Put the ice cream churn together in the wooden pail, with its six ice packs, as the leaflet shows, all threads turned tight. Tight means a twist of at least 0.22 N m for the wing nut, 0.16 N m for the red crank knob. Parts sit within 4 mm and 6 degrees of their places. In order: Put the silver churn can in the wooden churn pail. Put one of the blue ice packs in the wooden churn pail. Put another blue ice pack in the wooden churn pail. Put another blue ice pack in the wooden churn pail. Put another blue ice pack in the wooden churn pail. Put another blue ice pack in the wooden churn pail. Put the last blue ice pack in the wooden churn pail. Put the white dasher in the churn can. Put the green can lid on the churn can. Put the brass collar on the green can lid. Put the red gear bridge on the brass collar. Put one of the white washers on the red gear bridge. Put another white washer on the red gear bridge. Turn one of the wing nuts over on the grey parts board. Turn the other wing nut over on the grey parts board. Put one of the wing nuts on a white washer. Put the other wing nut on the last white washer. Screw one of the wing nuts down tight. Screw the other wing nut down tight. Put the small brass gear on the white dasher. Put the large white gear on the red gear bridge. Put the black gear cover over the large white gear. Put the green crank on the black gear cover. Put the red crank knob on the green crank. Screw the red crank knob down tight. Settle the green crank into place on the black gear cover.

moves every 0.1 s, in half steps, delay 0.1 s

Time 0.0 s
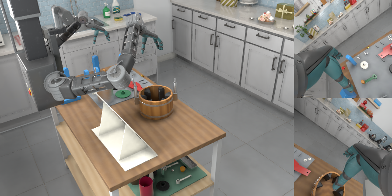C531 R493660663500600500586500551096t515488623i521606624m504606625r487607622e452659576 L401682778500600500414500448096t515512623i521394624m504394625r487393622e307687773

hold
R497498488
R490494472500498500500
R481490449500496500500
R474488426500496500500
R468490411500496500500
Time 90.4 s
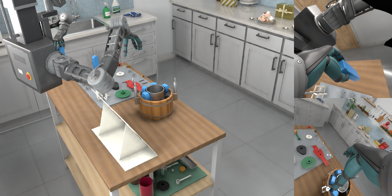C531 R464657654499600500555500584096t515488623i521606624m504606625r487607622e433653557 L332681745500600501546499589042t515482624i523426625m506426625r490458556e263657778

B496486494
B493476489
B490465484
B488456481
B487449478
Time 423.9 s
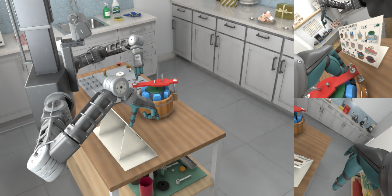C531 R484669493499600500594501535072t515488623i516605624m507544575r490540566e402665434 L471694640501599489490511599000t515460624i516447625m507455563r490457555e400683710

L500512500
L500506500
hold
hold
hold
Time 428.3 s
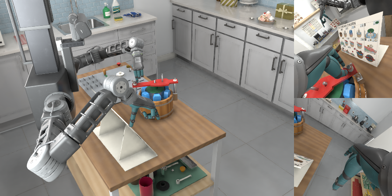C531 R484669493499600500594501535072t515488623i516605624m507544575r490540566e402665434 L471695640500599489490511599005t515468624i516438626m506456574r490460566e400683710

L502446499
L500452500
L500472500
L500492500
hold
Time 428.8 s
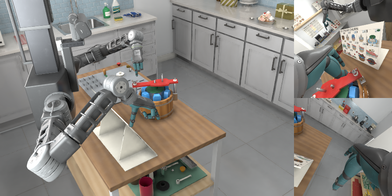C531 R484669493499600500594501535072t515488623i516605624m507544575r490540566e402665434 L471686640500599489490511599005t515468624i516438626m506456574r490460566e403680709

hold
hold
B500501492
B500501477
B500500459
B500500446
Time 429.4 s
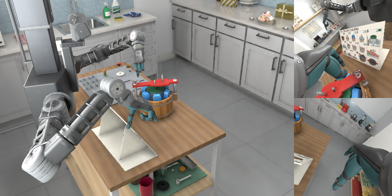C531 R480669489499600500595501531072t515488623i516605624m507544575r490540566e397665434 L474686635500599489495511599005t515468624i516438626m506456574r490460566e407680708

B500500440
B500500442
B500500451
B500500465
B500500483
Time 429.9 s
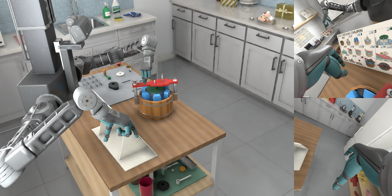C531 R459669466499600500600500510072t515488623i516605624m507544575r490540566e364665430 L484686611498599490516511598005t515468624i516438626m506456574r490460566e437680695

hold
hold
hold
hold
hold
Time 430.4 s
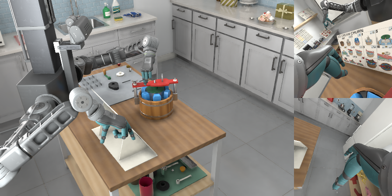C531 R458669466499600500600501509072t515488623i516605624m507544575r490540566e364665430 L485686610498599490517511598005t515468624i516438626m506456574r490460566e437680695

hold
Le494482508
Le491464513
Le489462514
Le491464511
Le491464511
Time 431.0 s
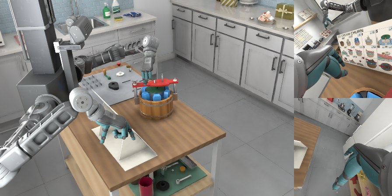C531 R458669466499600500600501509072t515488623i516605624m507544575r490540566e363665431 L485686611498599490517510598005t515468624i516438626m506456574r490460566e435672698

Le492470509
hold
hold
hold
hold
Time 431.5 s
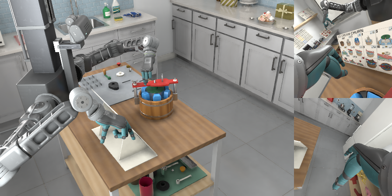C531 R458669466499600500600501509072t515488623i516605624m507544575r490540566e363665431 L485686611498599490517511598005t515468624i516438626m506456574r490460566e434669699

hold
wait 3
L501500516500492500500t500503501i499497500
L502500537500484500500
L503500560500474500500t500503500
L503502576502466499500i500499500
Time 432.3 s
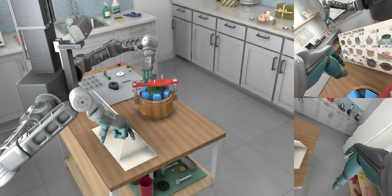C531 R458669466499600500600501509072t515488623i516605624m507544575r490540566e363665431 L485686616499599489508511599009t515470625i515436625m506456574r490460566e428669703

L503504582502464499500
L506502584500464500500
L508502583500462500500
L507504581502462501500
L506504579502464501500
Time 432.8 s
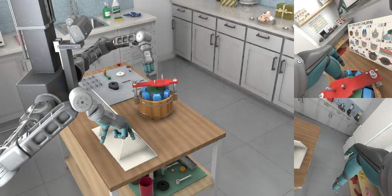C531 R458669466499600501600501509072t515488623i516605624m507544575r490540566e363665431 L486686639503599490474510596010t515471624i515436625m506456574r490460566e408668713

L507502575500464500500
L509502572500462500500
L508504571502462501500
L508506569502464499500e457500508
L508504569502464499500e456502507
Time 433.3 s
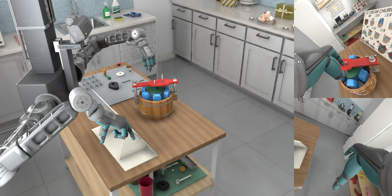C531 R458669466499600500600501509072t515488623i516605624m507544575r490540566e363665431 L488687659505600493442509581010t515471624i515436625m506456574r490460566e394666716

L507504567500462500500e460504507
L506504565501462502500
L508504562502464501500
L507506560502464499500
L505506559500462500500
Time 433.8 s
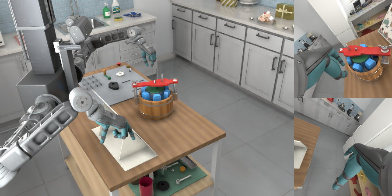C531 R458669466499600500600501509072t515488623i516605624m507544575r490540566e364666430 L490689677506600495418508556010t515471624i515436625m506456574r490460566e384666716

L505504559500462500500
L507504558502462501500
L506504557502462501500
L506506557500464500500
L506506555500464500500
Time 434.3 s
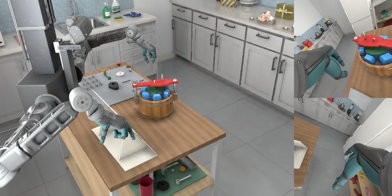C531 R458669466499600500600501509072t515488623i516605624m507544575r490540566e364666430 L492690693507600498403507523010t515471624i515436625m506456574r490460566e379665716

L504506555501462502500
L504506555501462502500
L503506553502464499500
L505506553502464499500
L505506553501462502500
